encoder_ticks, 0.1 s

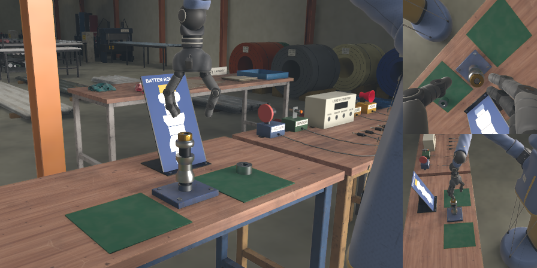R joints 128 29 -118 108 -72 28 136, 725 -125 277, 0 1 -100, 87 49 0, 74, tips 0 -49 177, 15 48 178, -15 47 178. Torso joints 646. Base. Camera -11 777 508, 59 -76 -25, -79 -61 1
3504,2379,704,3281,1231,2368,3599,74,0,-49,177,15,48,178,-15,47,178,646,0,0,2048

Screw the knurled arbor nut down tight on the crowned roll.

3548,2374,698,3320,1244,2399,3637,75,0,-50,177,15,48,178,-15,48,178,644,0,0,2048
